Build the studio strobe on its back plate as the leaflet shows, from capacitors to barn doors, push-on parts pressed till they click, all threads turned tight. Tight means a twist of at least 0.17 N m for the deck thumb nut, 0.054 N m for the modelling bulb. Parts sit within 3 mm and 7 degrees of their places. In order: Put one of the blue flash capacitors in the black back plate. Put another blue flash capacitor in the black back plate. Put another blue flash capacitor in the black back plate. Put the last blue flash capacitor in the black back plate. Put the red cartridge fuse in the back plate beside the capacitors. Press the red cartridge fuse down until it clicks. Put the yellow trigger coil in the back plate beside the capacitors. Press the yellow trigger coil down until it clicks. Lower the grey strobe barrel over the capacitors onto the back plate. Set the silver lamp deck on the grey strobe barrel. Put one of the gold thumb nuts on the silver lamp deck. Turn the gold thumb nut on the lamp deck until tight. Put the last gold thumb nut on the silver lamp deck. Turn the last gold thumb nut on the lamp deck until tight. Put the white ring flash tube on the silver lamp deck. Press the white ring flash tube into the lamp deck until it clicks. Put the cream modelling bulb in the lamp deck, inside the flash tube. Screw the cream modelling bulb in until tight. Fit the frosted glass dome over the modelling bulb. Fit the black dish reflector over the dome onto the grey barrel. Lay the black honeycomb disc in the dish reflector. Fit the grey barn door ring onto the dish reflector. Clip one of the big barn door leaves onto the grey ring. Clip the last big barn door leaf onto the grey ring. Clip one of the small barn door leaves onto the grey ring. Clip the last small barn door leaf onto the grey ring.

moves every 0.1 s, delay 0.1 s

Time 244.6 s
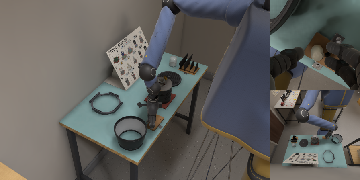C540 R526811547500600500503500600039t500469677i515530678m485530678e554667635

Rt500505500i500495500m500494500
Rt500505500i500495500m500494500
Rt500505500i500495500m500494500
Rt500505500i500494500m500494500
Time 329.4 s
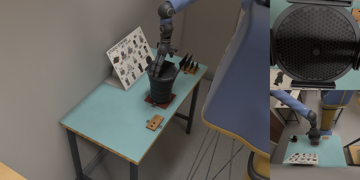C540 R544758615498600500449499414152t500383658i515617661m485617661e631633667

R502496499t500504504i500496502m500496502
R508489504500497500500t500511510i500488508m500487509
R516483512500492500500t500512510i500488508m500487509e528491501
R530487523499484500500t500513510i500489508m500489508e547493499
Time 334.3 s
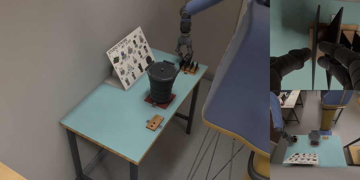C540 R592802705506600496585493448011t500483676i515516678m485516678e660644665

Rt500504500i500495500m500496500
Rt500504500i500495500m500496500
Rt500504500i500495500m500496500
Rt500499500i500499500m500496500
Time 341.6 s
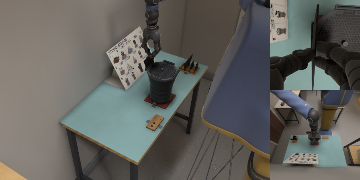C540 R525742625502600501585499448000t500490675i515508677m485508677e617620666

hold
hold
hold
R501498500
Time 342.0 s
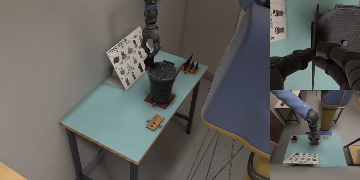C540 R525742626503600498585497448000t500490675i515508677m485509677e617619665

R501494499501500500500
R499490499503500501500
R497491499504500503500
R496495499505500503500
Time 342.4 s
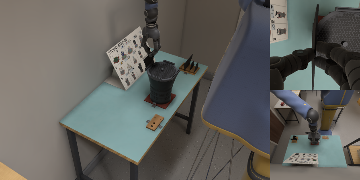C540 R524740627502600501585499448000t500490675i515508677m485509677e617618665

R496497499506500503500
R497498499
hold
R500499499
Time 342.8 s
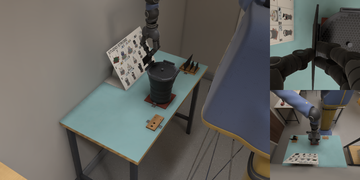C540 R523740627498600507585505448000t500490675i515508677m485509677e616618665

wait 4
R501499498
hold
hold
hold
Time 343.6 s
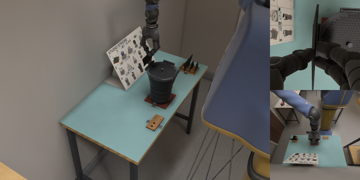C540 R523740627498600507585505448000t500490675i515508677m485509677e616618665

R506500495
R510501492
R508500494
R503499497
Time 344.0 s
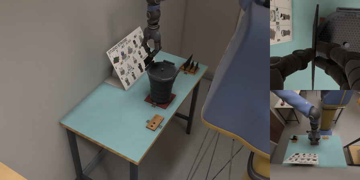C540 R526741625498600507585505448000t500490675i515508677m485509677e618619665

hold
hold
R500499498500500499500
R500501498
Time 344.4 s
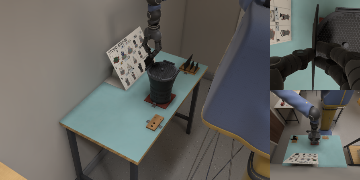C540 R526741625498600507585505448000t500490675i515508677m485509677e618619666

R500501499
R501501499
R501500498
R501498498
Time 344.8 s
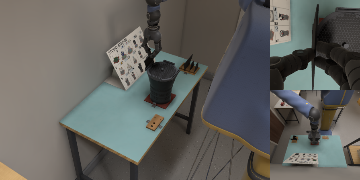C540 R526742626499600506585504448000t500490675i515508677m485508677e617619665

hold
hold
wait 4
R500499498
R501499498
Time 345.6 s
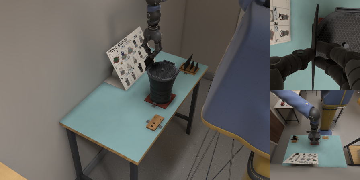C540 R526742625499600507585504448000t500490675i515508677m485509677e617619665

hold
R502499497
Rt500528484
R501500497
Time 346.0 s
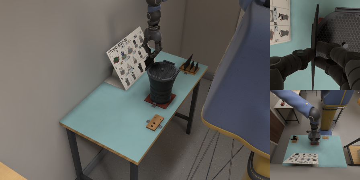C540 R526742625499600506585504448000t500490675i515508677m485508677e618619666

R499500497
R498500497
R497500499498500499500
R497500501496500497500
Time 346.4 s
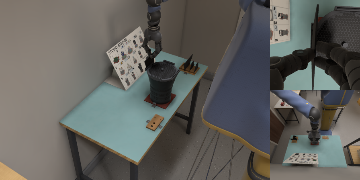C540 R526742625499600506585504448000t500490675i515508677m485508677e617620665

R497502503495500497500
R497502504495500497500
R499501502496500498500
hold
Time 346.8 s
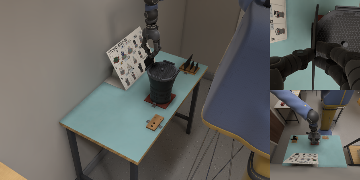C540 R525743626503600499585497448000t500490675i515508677m485509677e616620665

hold
hold
hold
hold
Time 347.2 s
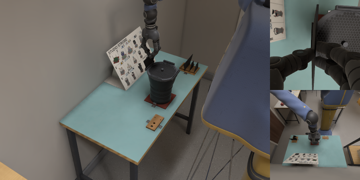C540 R525743626504600497585495448000t500490675i515508677m485509677e616621665

R500502499500500499500
R499505499499500498500
R499505499499500498500
R499504499499500498500
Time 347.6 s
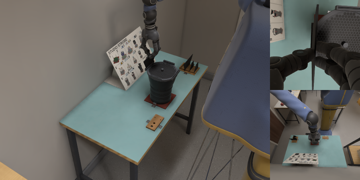C540 R524745627505600497585494448000t500490675i515508677m485508677e615621665

R500504499
hold
hold
hold
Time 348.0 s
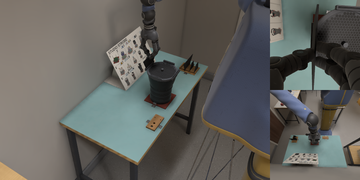C540 R524745627507600496585492448000t500490675i515508677m485509677e614621665

R501504498
R501504498
hold
hold
R501501498t500514493i500487494m500488495e500497500
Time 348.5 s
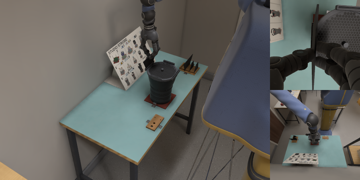C540 R524745627507600496585492448000t500490675i515508677m485509677e613622665

R501498498t500501500i500499500m500499500e499491499
R501497498t500499500i500501500m500501500e499490499
R501494499t500498500i500503500m500503500e500491499
R503484499t500497499i500503499m500503499e505489500
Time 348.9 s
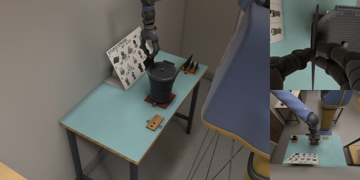C540 R524745627507600496585492448000t500487676i515510678m485511678e613618665

R508474501e514487501
R524474508i500504500m500502500
R541481515t500498501m500502501
R551490519i500503501m500503501
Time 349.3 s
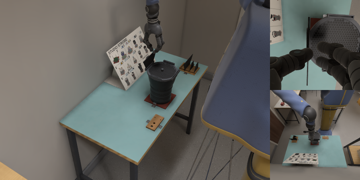C540 R532735630507600496585492448006t500485675i515513677m485513677e620613665

R554497522t500498501
R553501522e559508500
R551502522e557508497
R547506523
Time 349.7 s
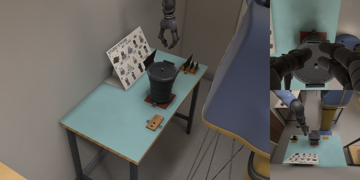C540 R555735641506600496585493448010t500483676i515515678m485515678e647616666

R543510524
R540517529501500500500
R538525533
R533531535
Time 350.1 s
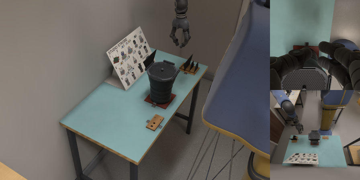C540 R574741654506600496585493448010t500483676i515515678m485516678e670622664

R526536535
R521539535
R518541536
R518541536
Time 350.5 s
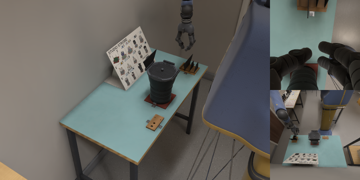C540 R585758670507600495585492448010t500483676i515515678m485516678e678629662

R518541536e495507502
R517540535e490506503
R517541536
R516538533
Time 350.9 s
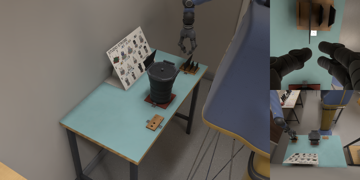C540 R593778687507600495585491448010t500483676i515515678m485516678e676632662

R514532529
R510524522
R506516515e493513501
R503508507
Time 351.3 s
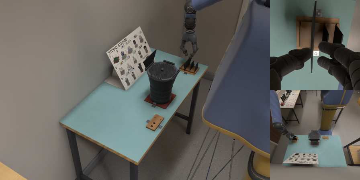C540 R599792699507600495585492448010t500483676i515515678m485516678e671637664

R502502501
hold
hold
hold
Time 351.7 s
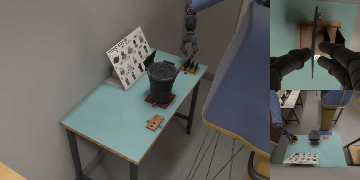C540 R599793700506600496585492448010t500483676i515515678m485516678e671639664

R500498499
hold
R500497499
hold
R500498499
hold
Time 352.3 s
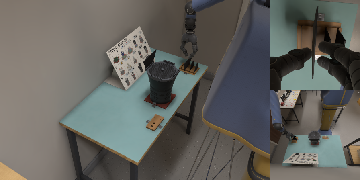C540 R599793701506600496585493448010t500483676i515515678m485516678e671639664

hold
R501508499
R502518499501500501500e493514501
R502519499e495515500
R502514499e493511501
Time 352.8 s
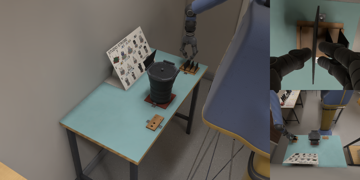C540 R600799701506600497585493448010t500483676i515515678m485516678e670641664

R500506498
hold
hold
hold
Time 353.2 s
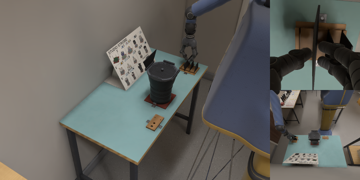C540 R600802701506600497585494448010t500483676i515515678m485516678e669643664

R500499499t500503500i500496500m500497500
Rt500504500i500495500m500496500
Ri500495500
Rt500504500i500495500m500496500
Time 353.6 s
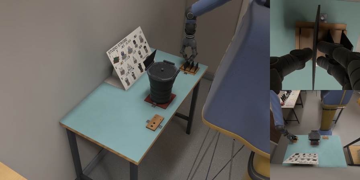C540 R599802701505600497585494448006t500485676i515513678m485514678e669643664

Rt500504500i500495500m500496500
Rt500499500i500499499m500496500
Rt500501500i500498499m500501500
Rt500512495i500490496m500492497
Rt500524488i500482492m500484492
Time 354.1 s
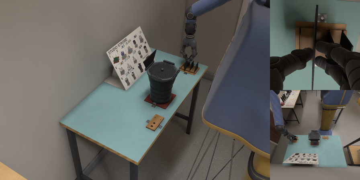C540 R600802701505600497585494448001t500487677i515510678m485510678e669643664

Rt500531482i500475487m500477488
hold
Ri500475487m500477488
hold
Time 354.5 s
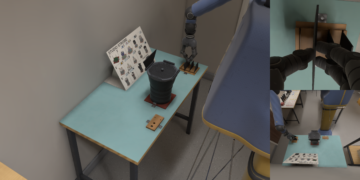C540 R600802701505600497585494448000t500490676i515509678m485509677e669643664

hold
R500484498
R500470497
R501460491
R501456482499500499500
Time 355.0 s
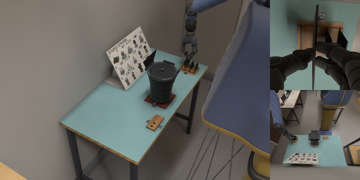C540 R599794700505600497585494448000t500490676i515508678m485509677e672641663

R501456470
R501458460
R500459455498500499500
R501460454497500498500
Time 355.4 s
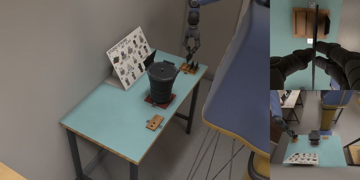C540 R600775686506600497585494448000t500490676i515508678m485509677e685637659

R500460454
R500460453498500498500
R500460452497500498500
R498462452
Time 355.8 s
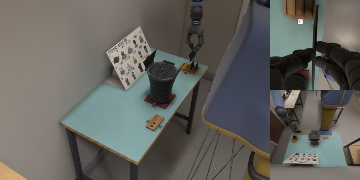C540 R600759669507600496585492448000t500490676i515508678m485509677e694635656

R492465450497500498500
R487469448e489494505
R479476448497500498500e478492510
R473482449497500498500
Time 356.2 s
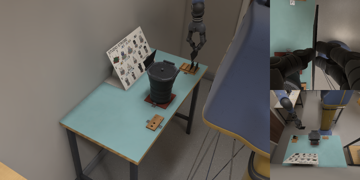C540 R596743645508599493585490448000t500490676i515508678m485509677e695633656

R468489450497500498500
R464494451
R462497452497500499500
R462498452497500498500e440486514
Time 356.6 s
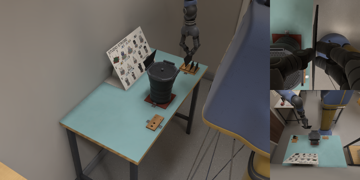C540 R582739624510599491585487449000t500490676i515508678m485509677e676630662

R464499456e439473511
R466498460498500499500e442469507
R477499472e461480502
R487502482e481495501
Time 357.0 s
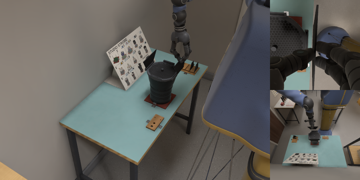C540 R567739606512599489585484449000t500490676i515508678m485509677e647621667

R495501491e494501500
hold
hold
hold
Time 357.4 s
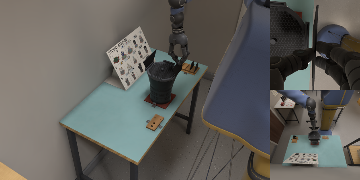C540 R565740603512599488585484449000t500490676i515508678m485509677e641619667

hold
hold
R500499498
R500499497
